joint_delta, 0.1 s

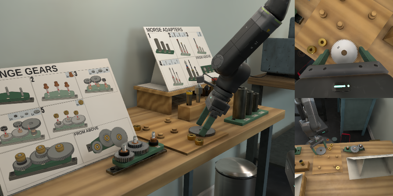R joints 12 26 114 34 18 127, 454 -100 21, 45 8 -89, 18 -98 1, 98. Torso joints 390. Camera 374 917 365, 25 -94 -23, -97 -26 0

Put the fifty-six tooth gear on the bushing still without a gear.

R502507499514496485500
